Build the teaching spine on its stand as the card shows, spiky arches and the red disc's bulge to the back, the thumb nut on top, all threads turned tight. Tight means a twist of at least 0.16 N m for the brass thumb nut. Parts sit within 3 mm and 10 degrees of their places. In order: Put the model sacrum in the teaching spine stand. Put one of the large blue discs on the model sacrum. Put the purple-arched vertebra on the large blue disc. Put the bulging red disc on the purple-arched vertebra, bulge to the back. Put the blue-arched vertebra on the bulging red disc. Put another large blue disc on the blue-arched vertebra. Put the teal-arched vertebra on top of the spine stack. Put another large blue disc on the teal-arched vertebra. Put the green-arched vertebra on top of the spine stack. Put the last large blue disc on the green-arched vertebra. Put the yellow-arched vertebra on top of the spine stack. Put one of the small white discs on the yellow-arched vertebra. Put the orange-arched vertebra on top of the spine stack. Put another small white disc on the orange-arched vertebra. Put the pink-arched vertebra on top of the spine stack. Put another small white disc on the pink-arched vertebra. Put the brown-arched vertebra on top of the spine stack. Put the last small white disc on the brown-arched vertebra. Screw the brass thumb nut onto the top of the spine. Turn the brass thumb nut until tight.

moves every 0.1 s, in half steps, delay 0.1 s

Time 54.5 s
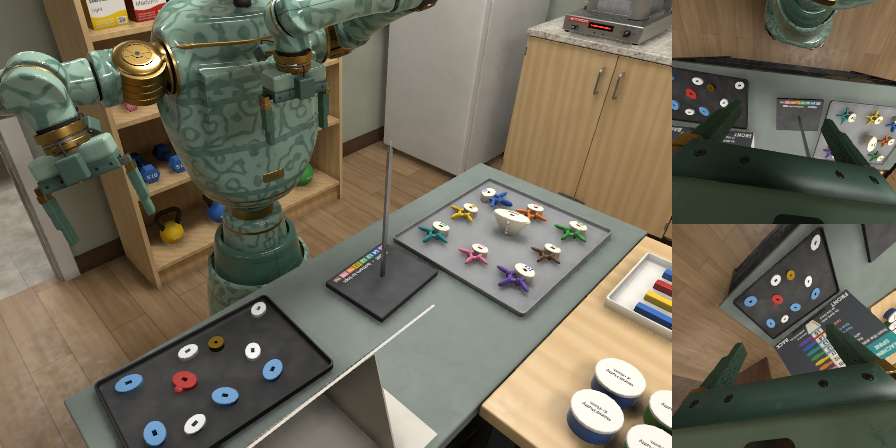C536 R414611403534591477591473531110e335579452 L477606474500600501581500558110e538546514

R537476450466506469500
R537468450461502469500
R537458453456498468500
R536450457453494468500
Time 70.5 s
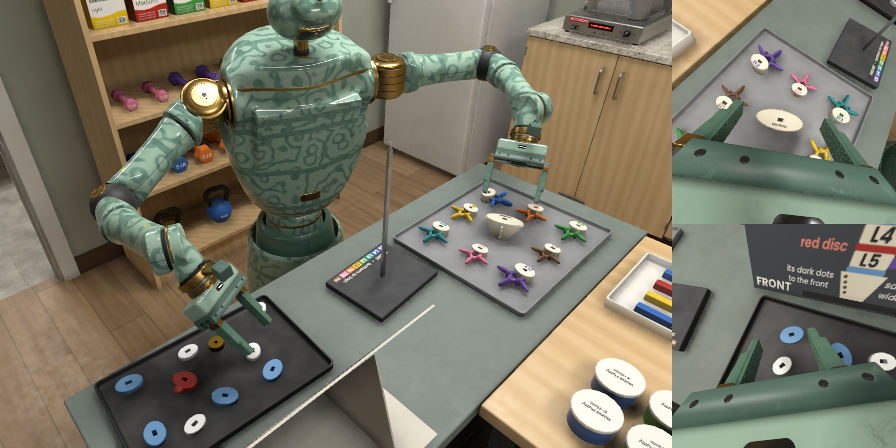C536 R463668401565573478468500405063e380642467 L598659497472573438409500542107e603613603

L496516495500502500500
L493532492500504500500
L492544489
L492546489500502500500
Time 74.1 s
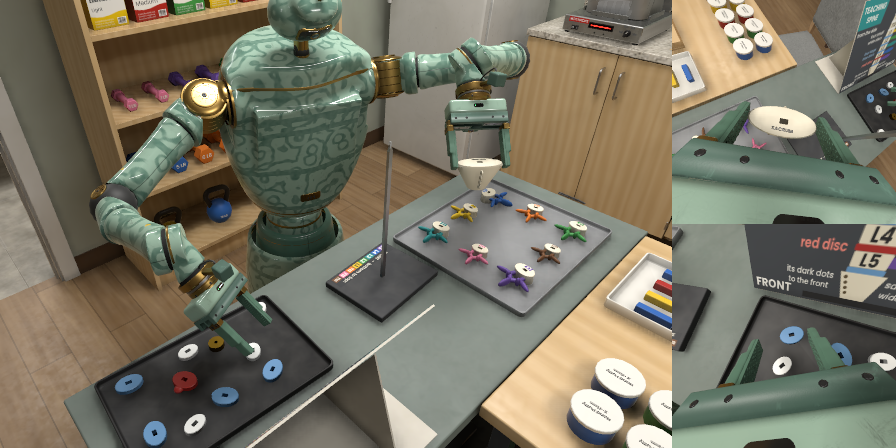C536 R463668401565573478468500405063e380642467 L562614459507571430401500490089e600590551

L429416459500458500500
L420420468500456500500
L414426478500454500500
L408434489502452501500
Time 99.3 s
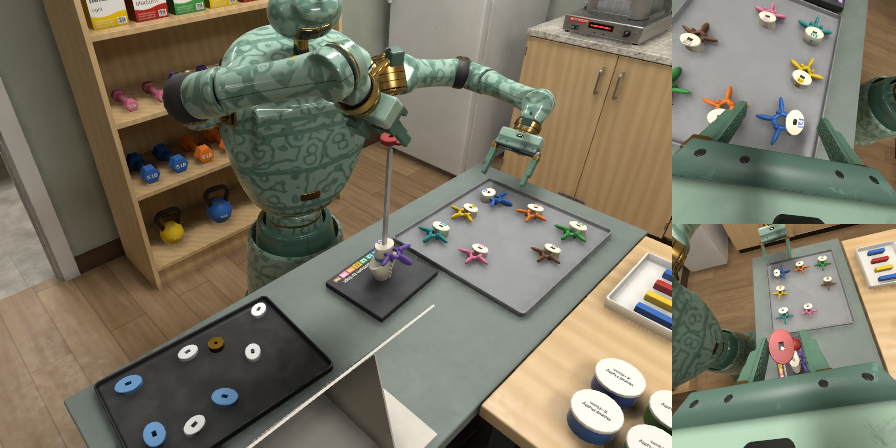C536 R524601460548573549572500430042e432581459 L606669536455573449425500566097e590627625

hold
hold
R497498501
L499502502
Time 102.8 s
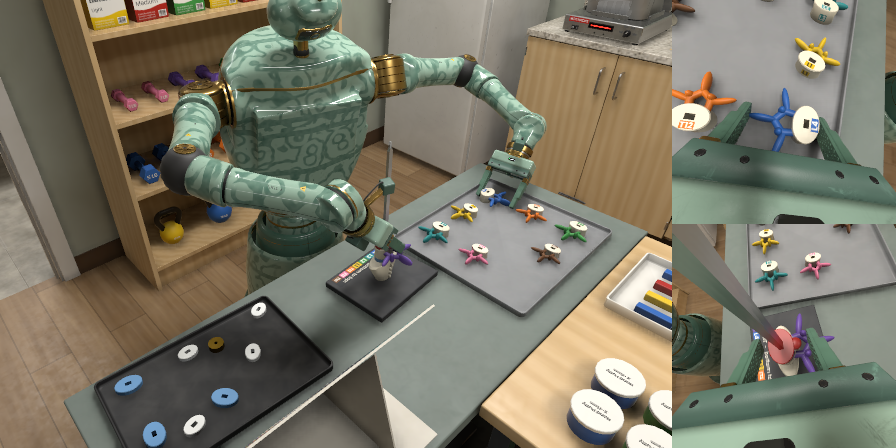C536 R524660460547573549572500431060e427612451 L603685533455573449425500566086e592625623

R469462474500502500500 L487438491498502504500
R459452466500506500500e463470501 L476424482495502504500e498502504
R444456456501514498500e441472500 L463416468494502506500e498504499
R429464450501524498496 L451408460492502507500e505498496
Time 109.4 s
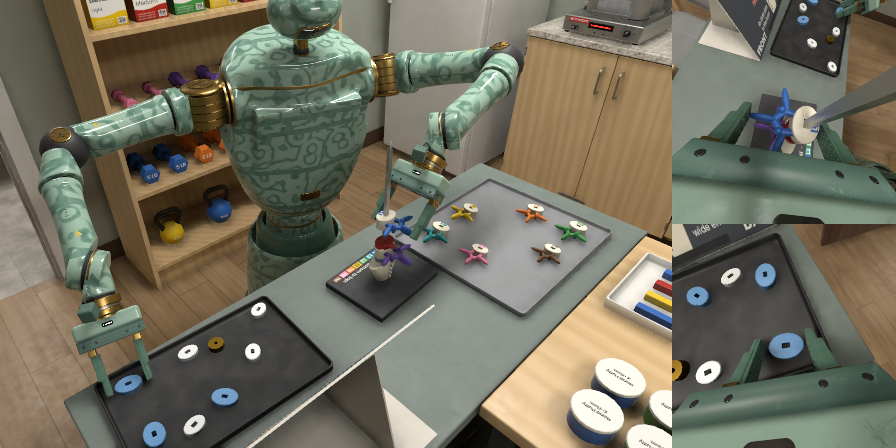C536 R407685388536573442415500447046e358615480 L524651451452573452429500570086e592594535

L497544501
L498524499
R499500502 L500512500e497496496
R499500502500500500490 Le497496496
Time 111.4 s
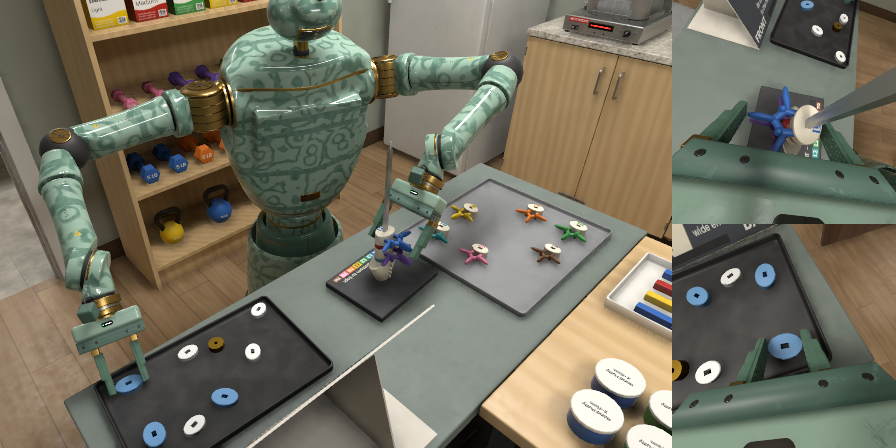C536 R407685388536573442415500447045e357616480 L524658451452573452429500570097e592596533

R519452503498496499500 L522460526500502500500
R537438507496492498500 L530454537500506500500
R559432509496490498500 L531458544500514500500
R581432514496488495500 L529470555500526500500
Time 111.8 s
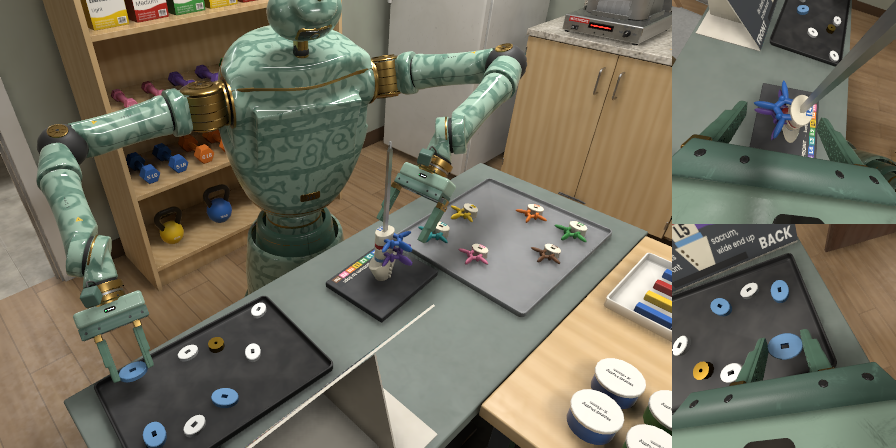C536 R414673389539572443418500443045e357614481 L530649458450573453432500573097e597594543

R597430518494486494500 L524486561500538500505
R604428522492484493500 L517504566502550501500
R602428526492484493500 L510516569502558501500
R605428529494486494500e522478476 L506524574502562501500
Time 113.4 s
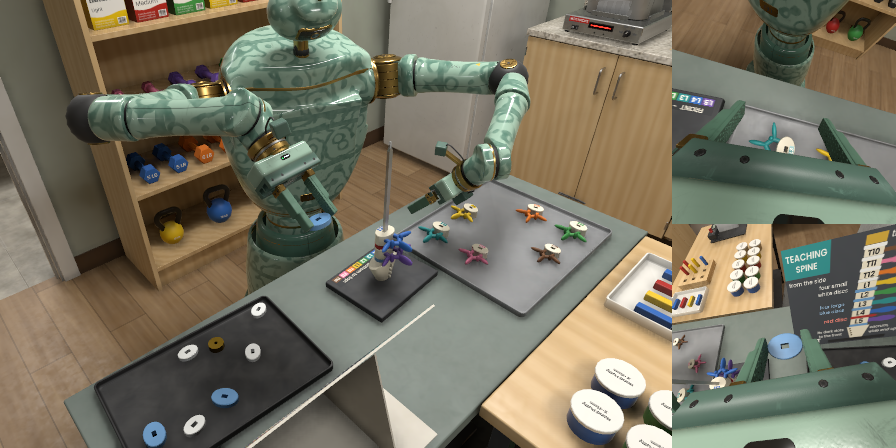C536 R496615421558562448433500426045e392587460 L551666505453573550573501569102e600604543

R589440571506500506500
R586442576506502506500
R581446581507502508500
R577452585509502509500
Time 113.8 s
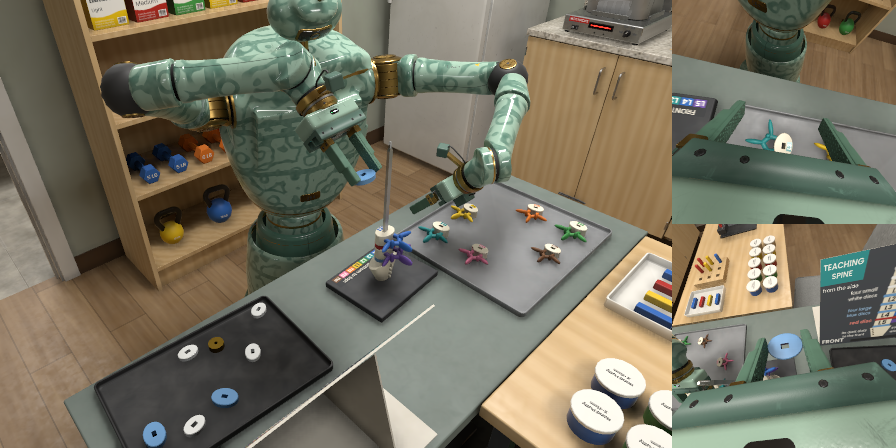C536 R514603436554568450432500426045e412574461 L551666505454573551574500567102e599604543

R564460580507502508500
R550468568506504506500
R532476549505502503500
R514490524504500502500
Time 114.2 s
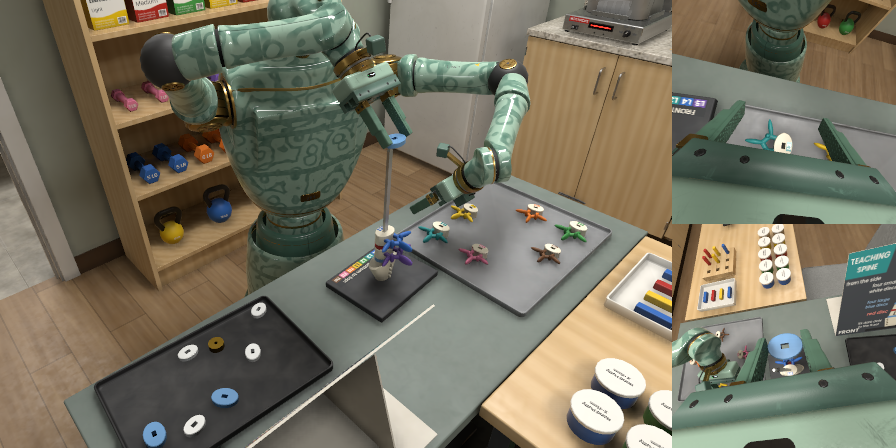C536 R525596451549573452431500428045e426566467 L551666505454573551574500567102e599604543

hold
R500500500
hold
R499498502
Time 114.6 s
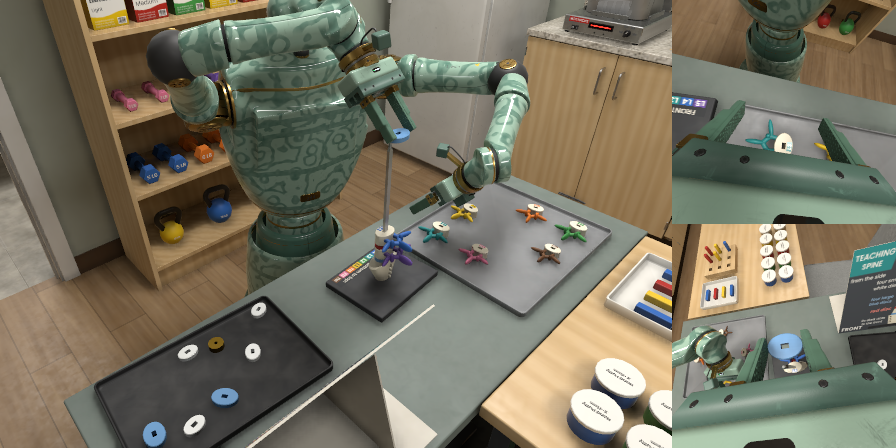C536 R526596451549573453431500428045e427566467 L551666505454573551574500567102e599604543

R496498503
R493502512
R489506524500498500500
R486508529500496500500
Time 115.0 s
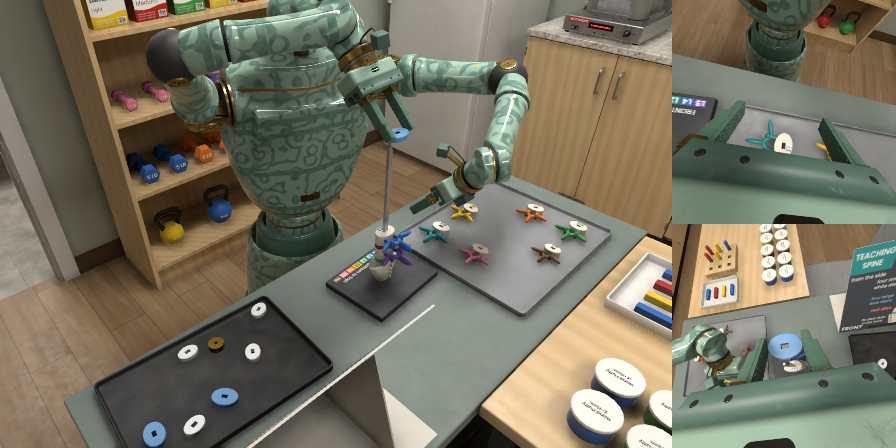C536 R525597453550573453431500427045e426566467 L551666505454573551574500567102e599604543

R485510528
R490510518
R498512508
R501512503
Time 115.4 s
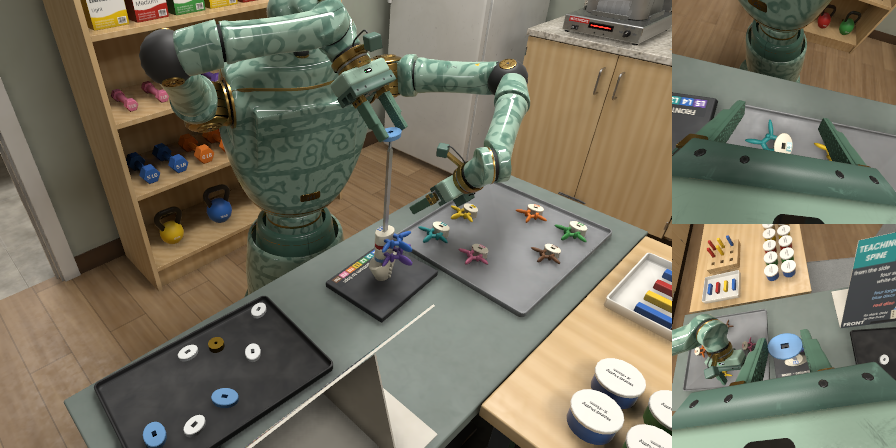C536 R523599457550573454432500426045e424566467 L551666505454573551574500567102e599604543

R501512503
R501512503
R499510502
hold
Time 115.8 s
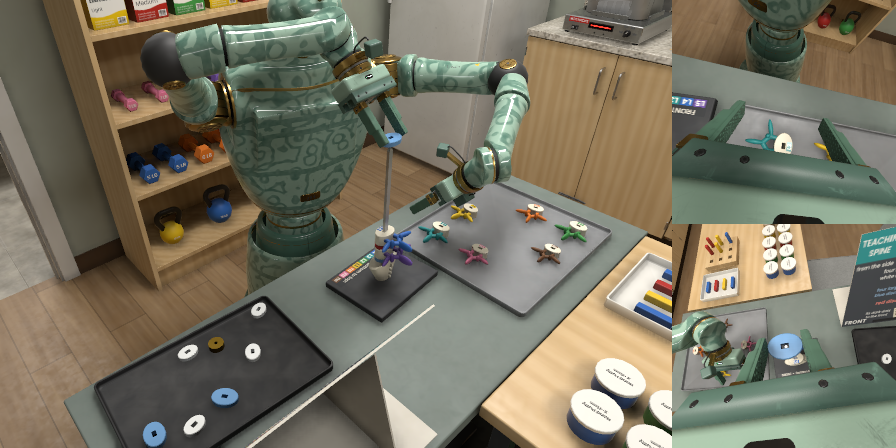C536 R523602457550573454432500426045e425567466 L551666505454573551574500567102e599604543

hold
R499500502
hold
hold
R499508502
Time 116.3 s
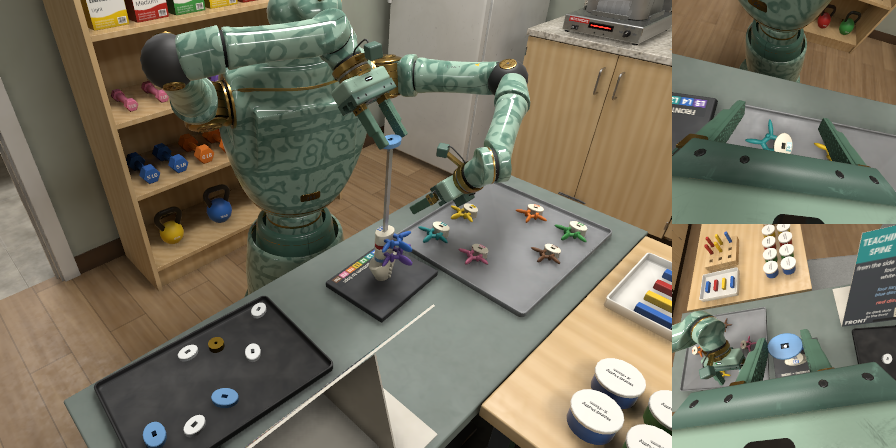C536 R523602457550573454432500426045e425567466 L551666505454573551574500567102e599604543

R499518502e501502498
R500538500e501508494
R500556500
R499578502
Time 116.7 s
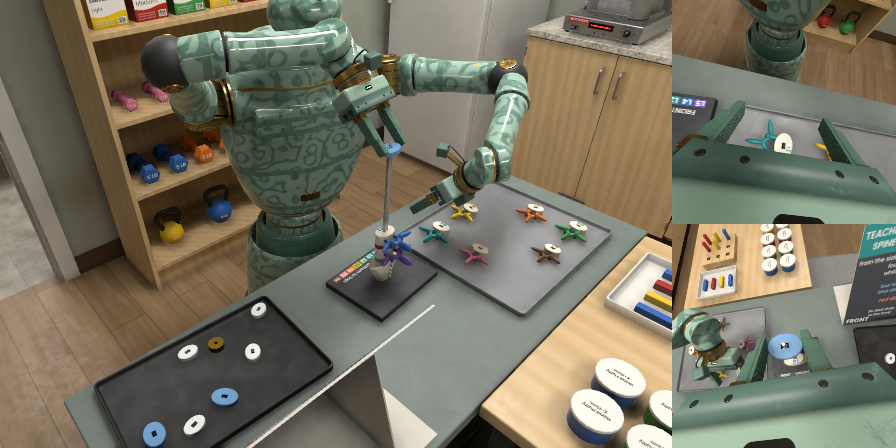C536 R523610457550573454432500426045e425569464 L551666505454573551574500567102e599604543

R500592500
R500602500 L500498500
R500608500499500502500
R500604500
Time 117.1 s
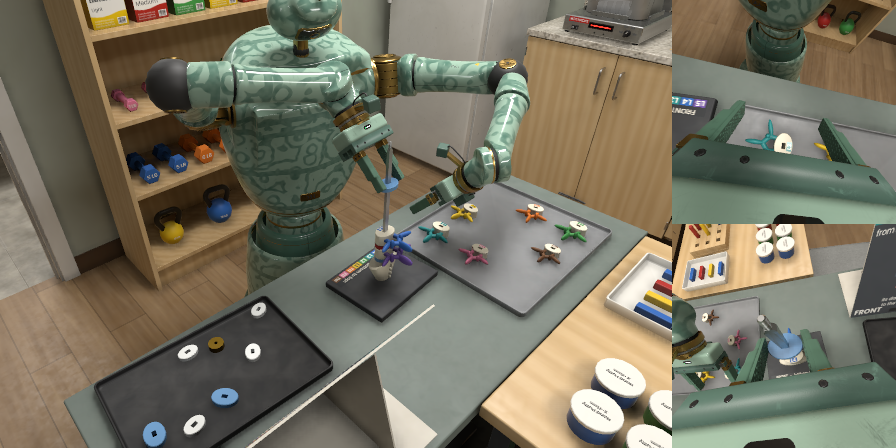C536 R523631457550573454432500426045e427578459 L551666505454573551574500567102e599604543

R500596500
R498582499
R500562500e510530490
R500540500e507516495
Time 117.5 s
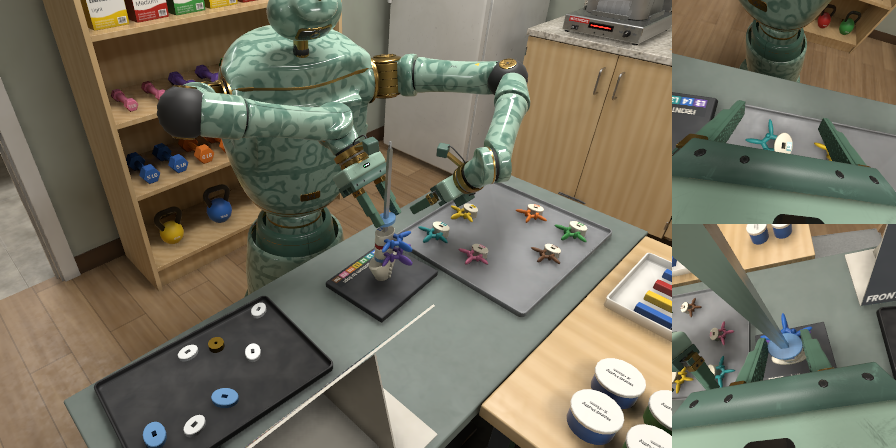C536 R523648457550573454432500426045e431587456 L551666505454573551574500567102e599604543

R500524500
R500512500
R500504500500500500511
hold
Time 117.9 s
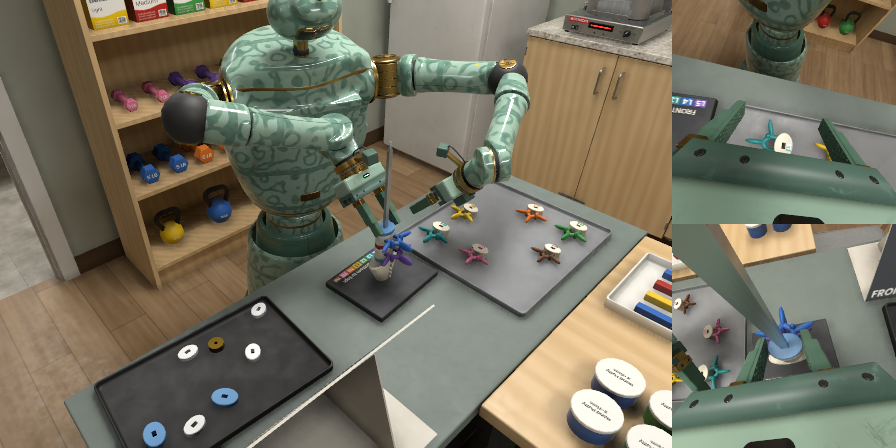C536 R523651457550573454432500426055e431589456 L551666505454573551574500567102e599604543

R500502500
hold
R496496503
R490484510
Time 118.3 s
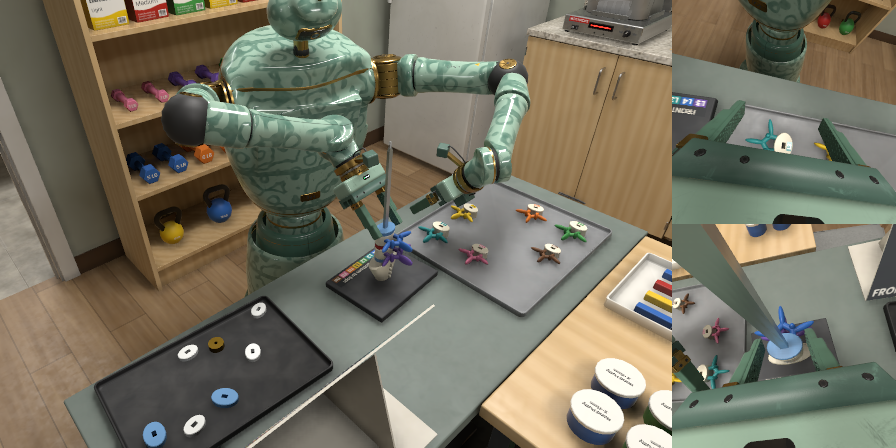C536 R523652457550573454432500426056e431589456 L551666505454573551574500567102e599604543

R481470519
R468458521500498500500
R459458517502496501500
R445470500501492503500
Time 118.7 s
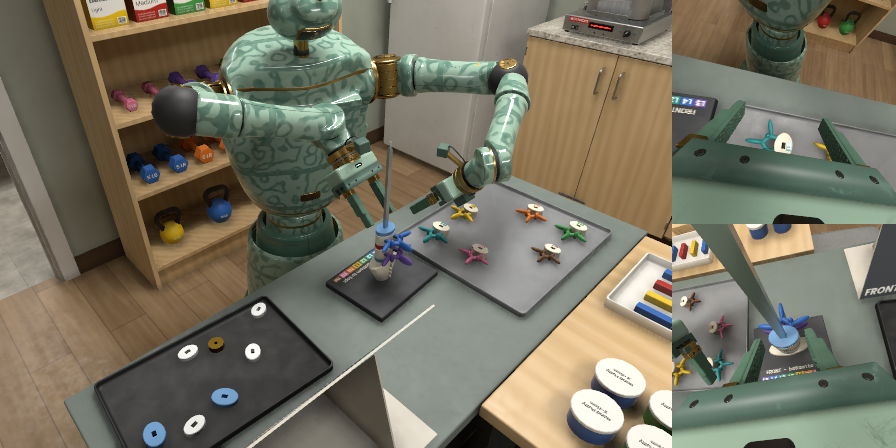C536 R517644461551573455433500425056e425584456 L551666505454573551574500567102e599604543

R434486480503488504495
R422504455504484505500e390520497
R416518436504480505500e375532505
R412526427504480505500e380538515
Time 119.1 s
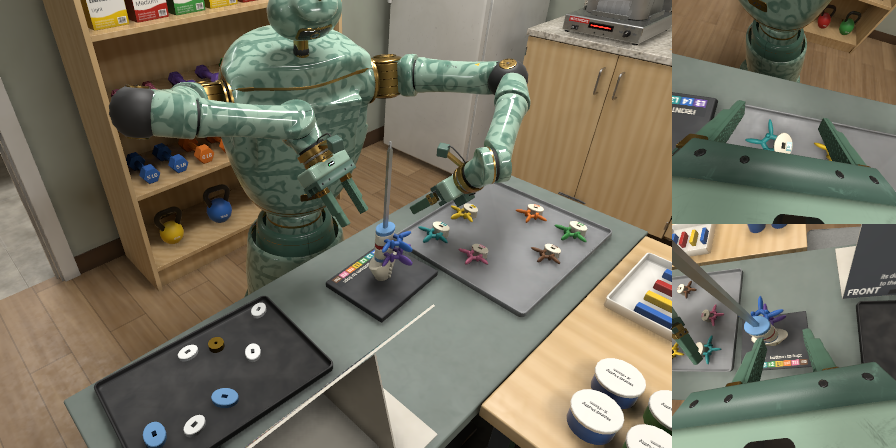C536 R502644453553576462442500418051e403587457 L551666505454573551574500567102e599604543

R409528424504482505500
R409528421503482504500
R410530422501484503500
R411530420499486502500
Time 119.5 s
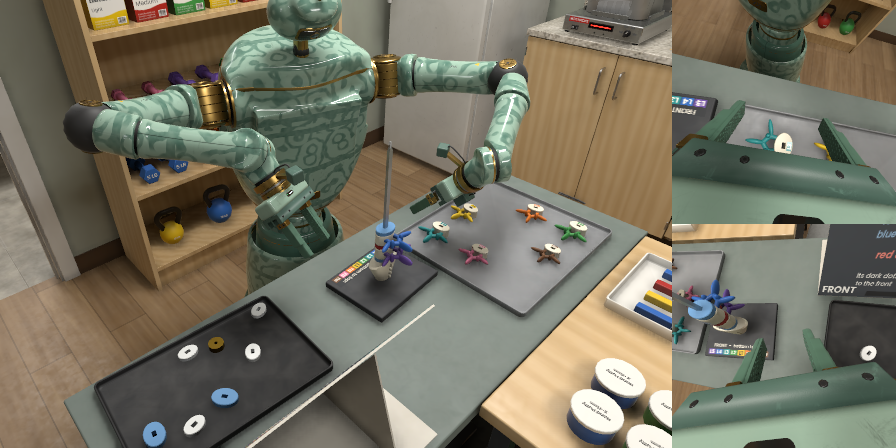C536 R483651436556578471454500411051e381597462 L551666505454573551574500567102e599604543

R411528420499486502500
R411528420498488499500e450526530
R410528419498488499500
R410526419498488499500
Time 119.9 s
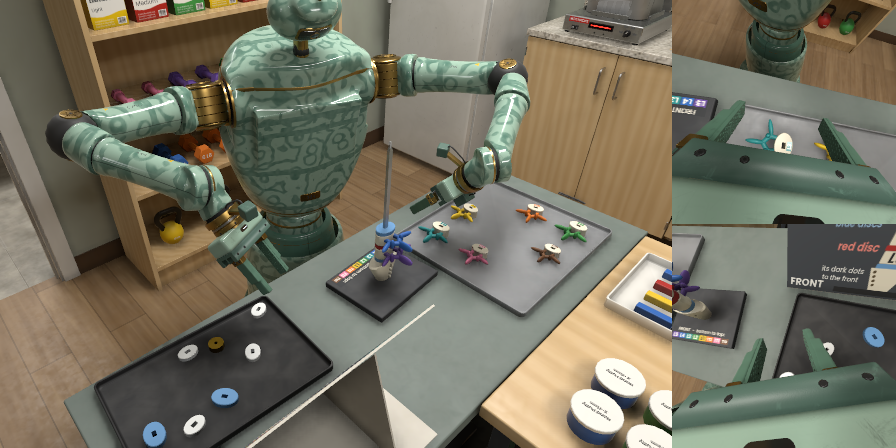C536 R465657419559577476462500407051e370603469 L551666505454573551574500567102e599604543

R410528422496488498500
R410526422497488496500
R410524422497484496500
R415522422497480496500
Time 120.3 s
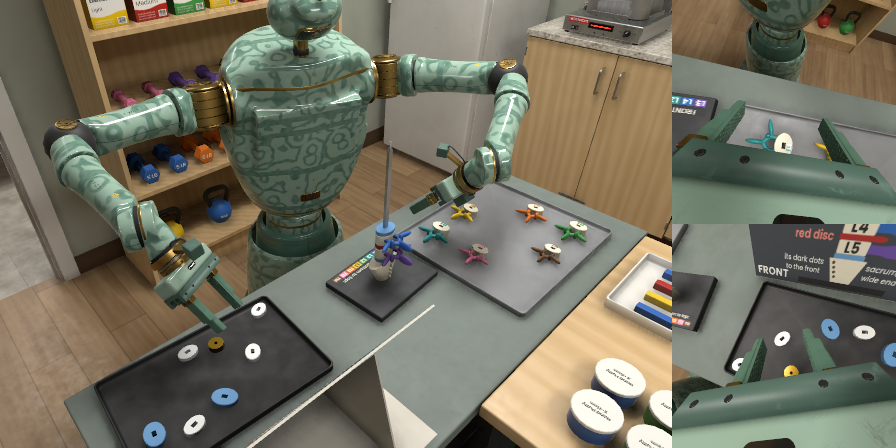C536 R446662402563576482471501404051e368609470 L551666505454573551574500567102e599604543

R419520427497480496500
R434516437497482496500
R447512451496484498500
R470506472496490500500
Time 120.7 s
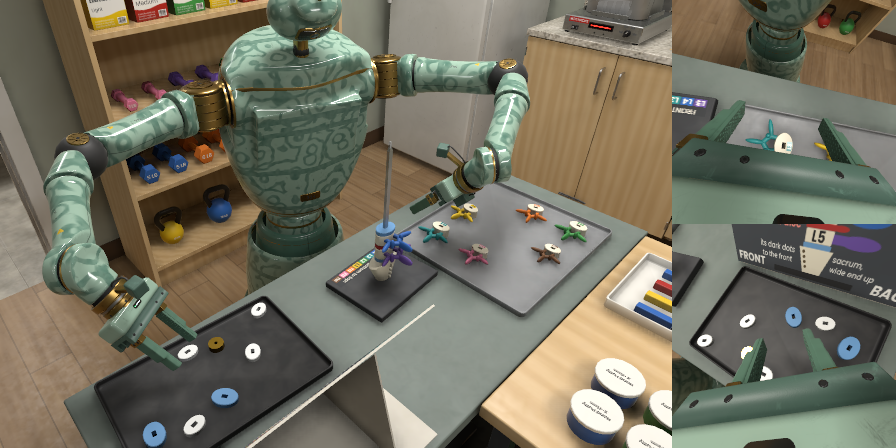C536 R432666389567573490485501401051e376613463 L551666505454573551574500567102e599604543

R490500490497496501500
hold
hold
hold
B503504500
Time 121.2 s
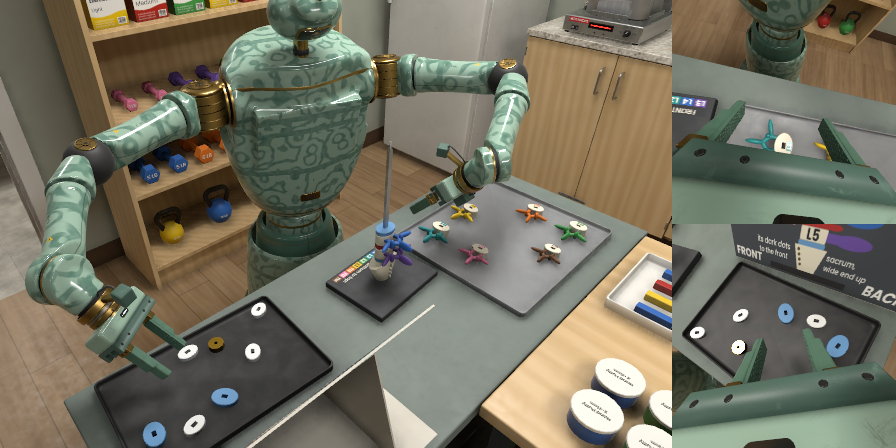C536 R430667387567573491487500401051e378614462 L551666505454573551574500567102e599604543

B507509500
B511515500
B514520501
B516522501
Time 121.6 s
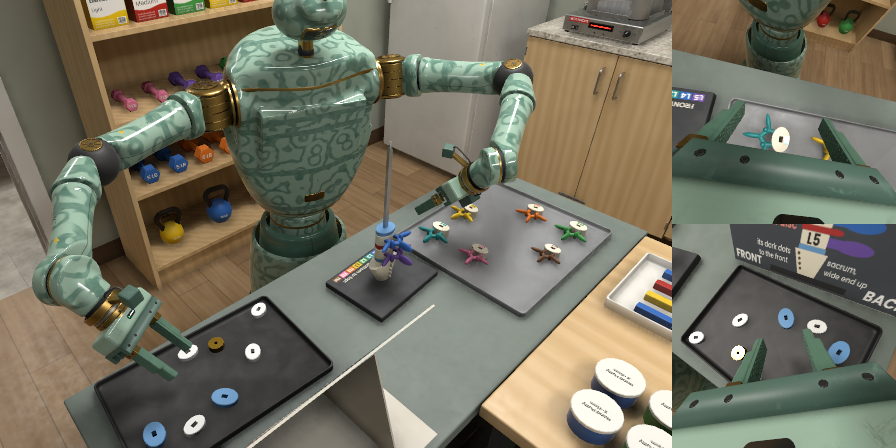C536 R436667386567573491487500401051e385614461 L557666504454573551574500567102e606604541

B516522500
B514520500
B511515500
B507509500
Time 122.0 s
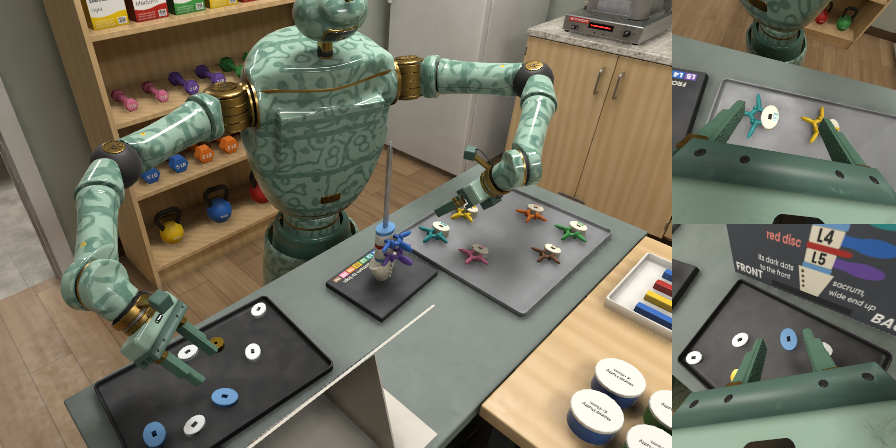C536 R447667384567573491487500401051e395614459 L568666502454573551574500567102e616604539

hold
hold
hold
hold
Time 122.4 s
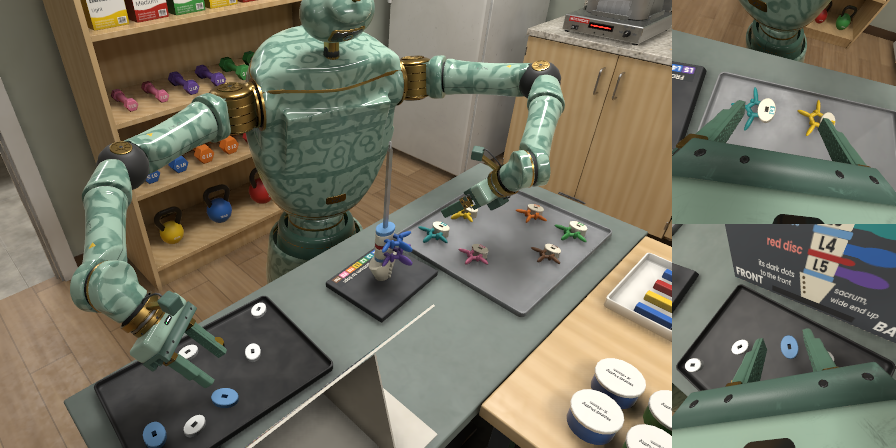C536 R448666383567573491487500401051e396614458 L569666501454573551574500567102e617604539

hold
hold
L473504490
L445510479
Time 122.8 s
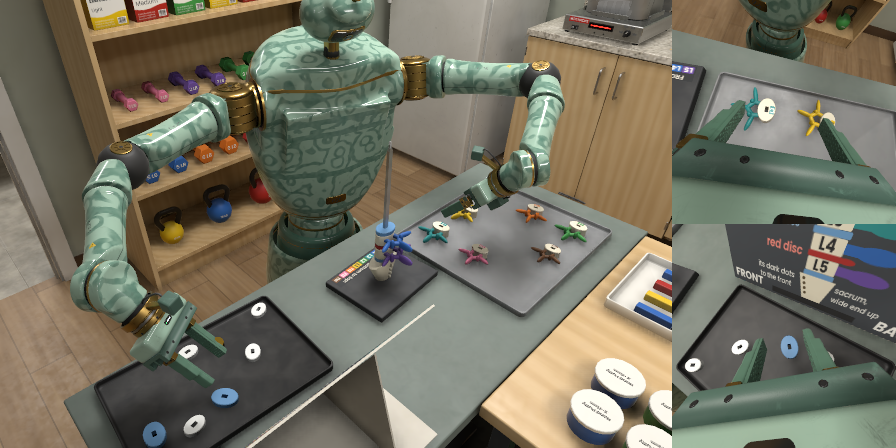C536 R448666383567573491487500401051e396614458 L569666501454573551574500567102e616604538

L432514474
L438512475
L462508486
L485502494498498499500
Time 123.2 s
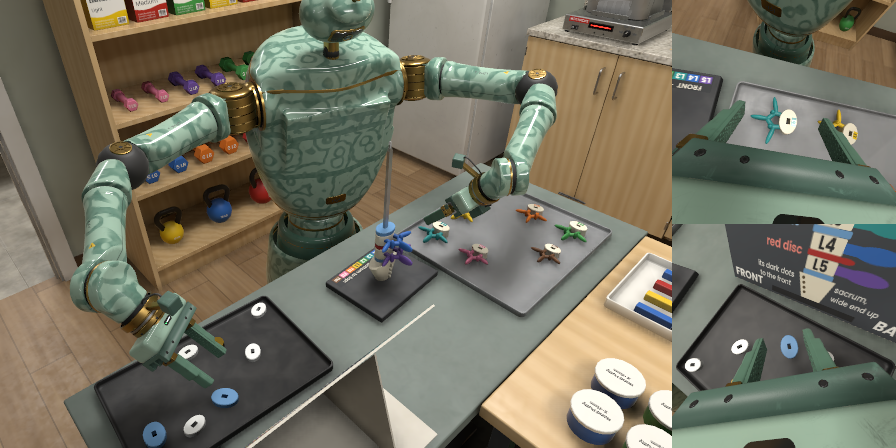C536 R448667383567573491487500401051e396614458 L556669496454573551574500567102e612607530

L497500501
hold
L501502503
L500516504
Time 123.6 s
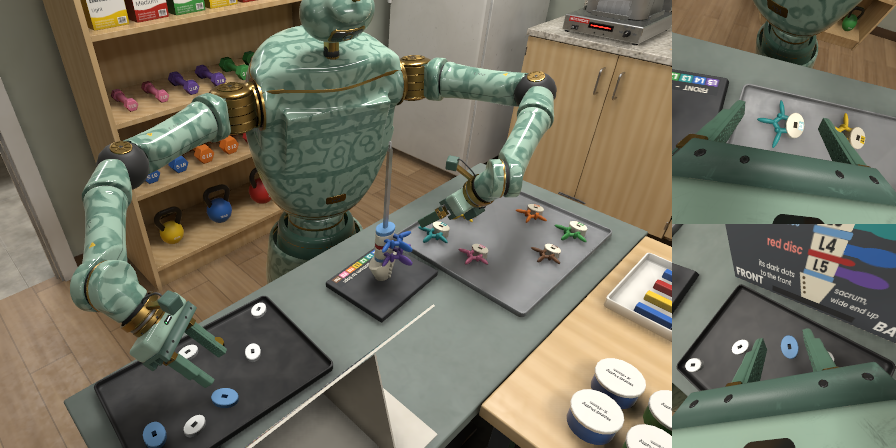C536 R448667383567573491487500401051e396614458 L555669496454573550574500568102e612607530

L498532508
L496544511500498500500
L497548510
L498546508
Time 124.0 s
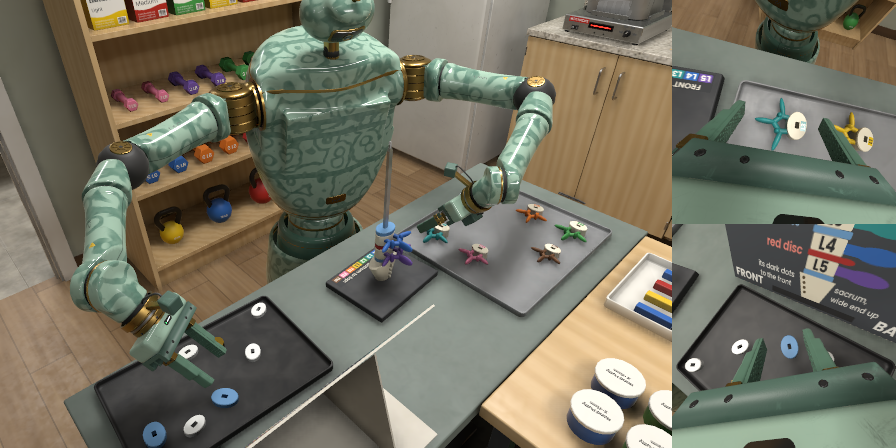C536 R448667383567573491487500401051e396614458 L555676497454573550573500568102e613612530

L497538505
L498530504
L498522504
L499514502
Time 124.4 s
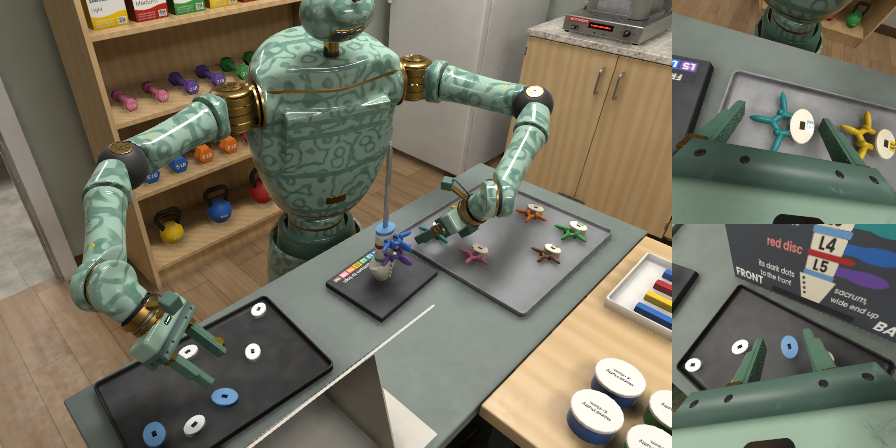C536 R448667383567573491487500401051e396614458 L554684498454573550573500568102e612616530

hold
hold
L500502500500500500475
hold
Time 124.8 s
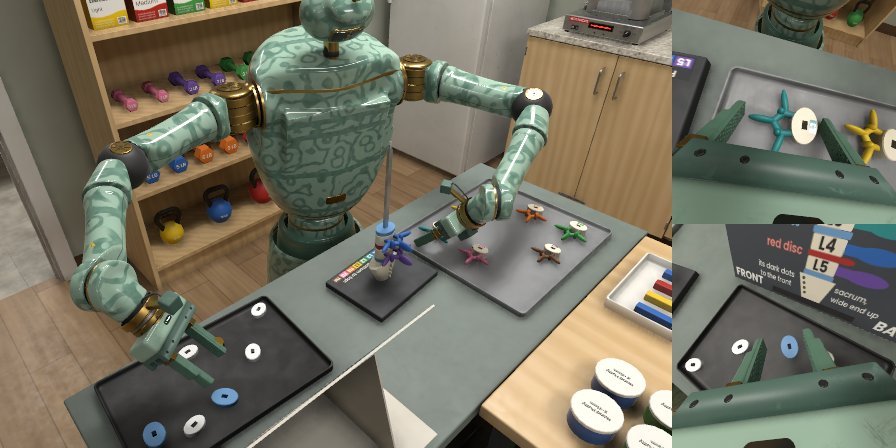C536 R448666383567573491487500401051e396614458 L554685498454573550573500568098e612616529

hold
hold
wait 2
L499484502498498499490
L499462502498494499500e508474511
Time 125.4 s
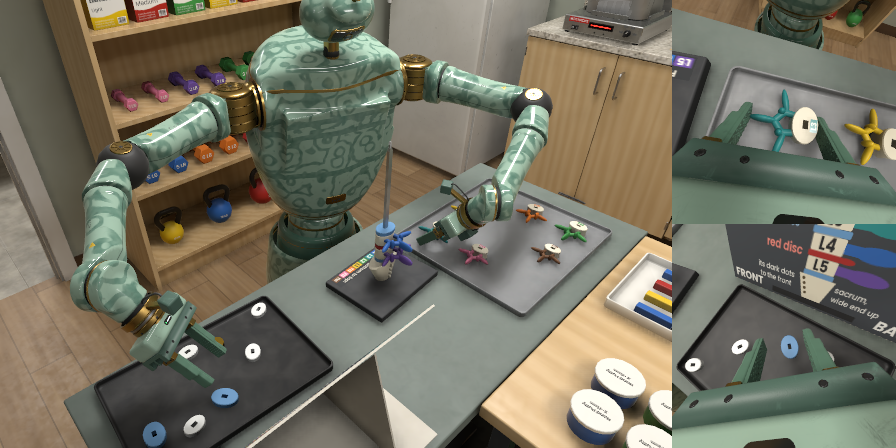C536 R448667383567573491487500401051e396614458 L554684498454573550573500568084e612616530

L496434500498488499500
L492416498496480498500
L490402493496468495500
L488392489496458495500
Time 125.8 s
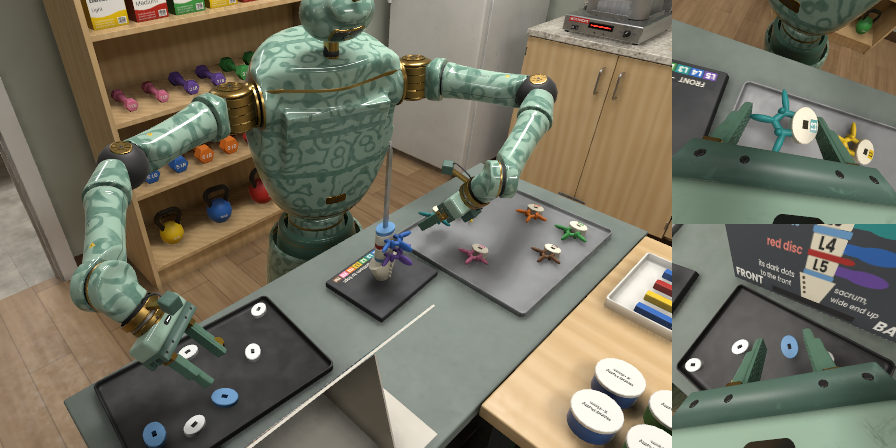C536 R448667383567573491487500401051e396614458 L553668497449576540562500579084e616608536

L486386483497450494500
L486384479497448494500e514452546
L485386474498446495500e507450538
L481386472497444496500e502454530
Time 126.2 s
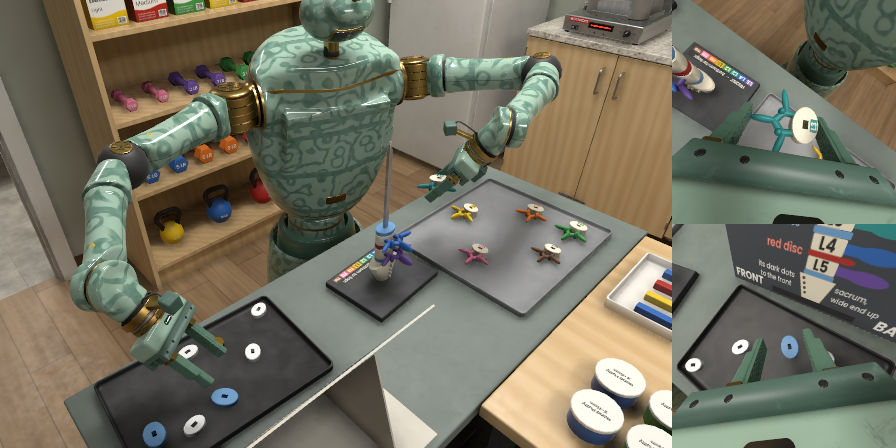C536 R448667383567573491487500401051e396614458 L550644493442579518529500596084e619598546

L474390468499444497500e497456521
L470396463498442499500e490456510
L464402458499442502500e488456505
L463410455498442504500e481454494
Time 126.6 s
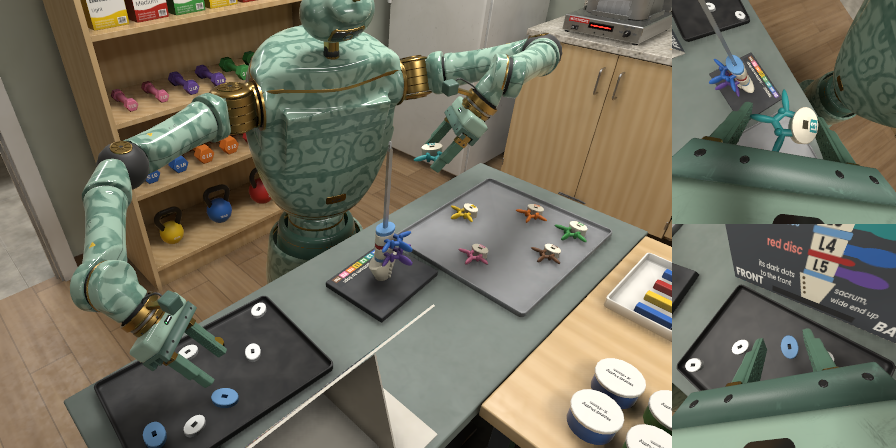C536 R448667383567573491487500401051e396614458 L544622485441580493488500599084e617588548

L463416446499442506500e479452493
L466422441495442509500
L471430436494444511500
L476434435493448510500
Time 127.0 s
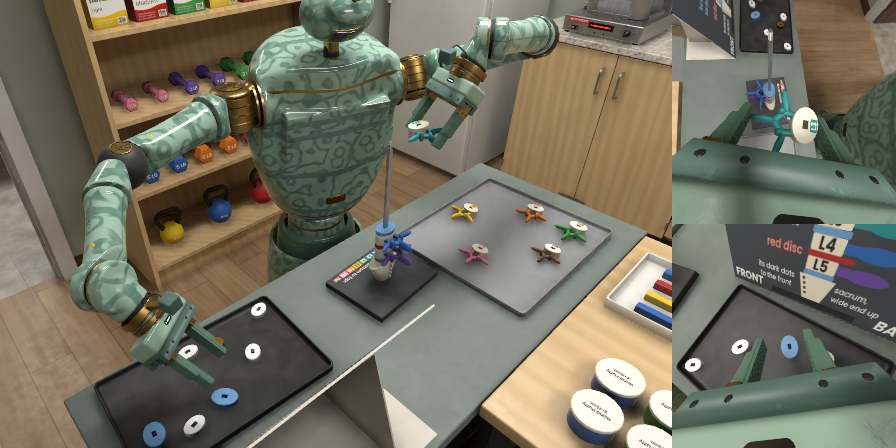C536 R448667383567573491487500401051e396614458 L537606473445577467448500586084e612578546

L484446441493456508500
L490460451493464508500
L496478473495478504500
L500492491
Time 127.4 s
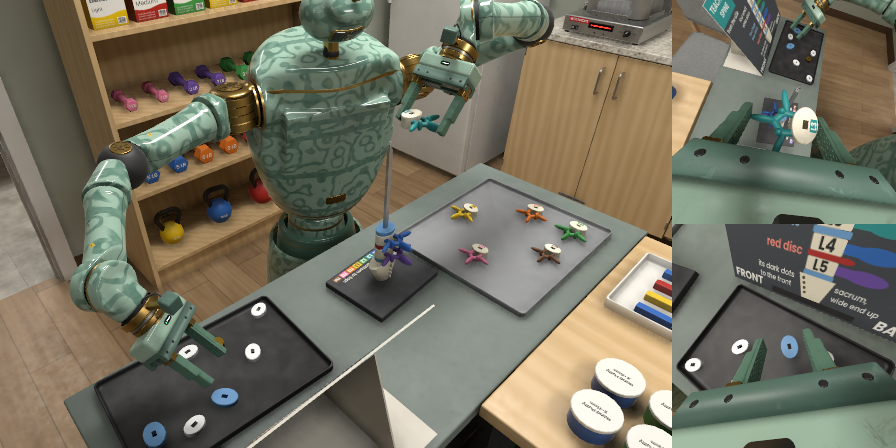C536 R448667383567573491487500401051e396614458 L534597463452573452428499570084e607572543

hold
hold
hold
hold
L492500493
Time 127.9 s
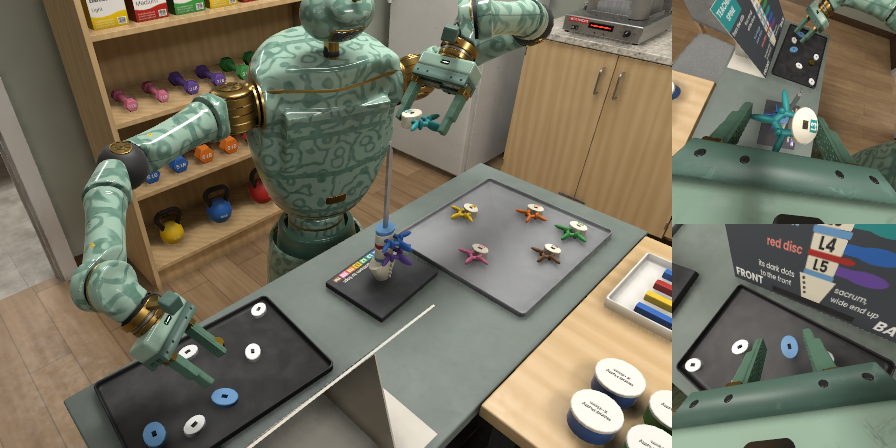C536 R448667383567573491487500401051e396614458 L534597463453573451428500569084e607572543

L485502485
L478502474
L475502470500502500500
L471502470
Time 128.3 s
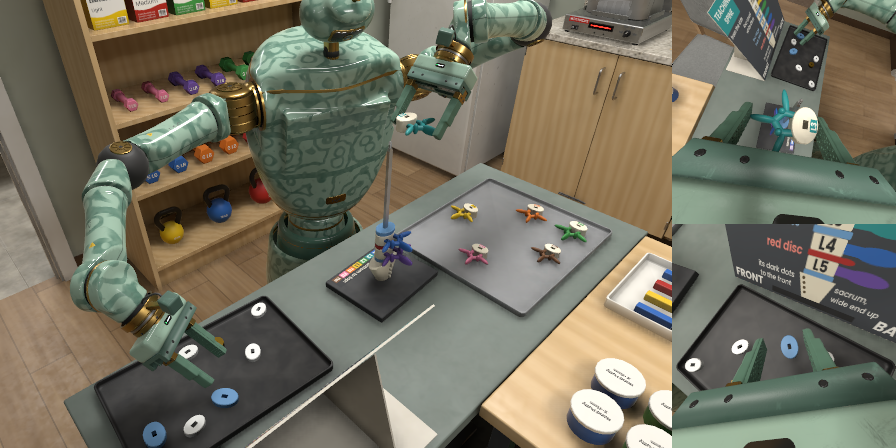C536 R448667383567573491487500401051e395614458 L530598458452574452429500570084e603571538

L472502471
L476502473e477492476
L481502481
L488502489
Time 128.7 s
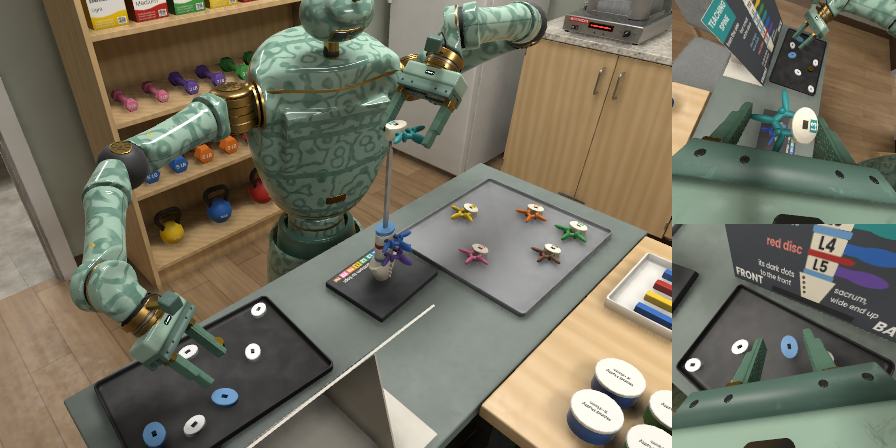C536 R448667383567573491487500401051e396613458 L525599452452574452429500570084e598570533

L493508496
L496510500
L493512501
L496510500
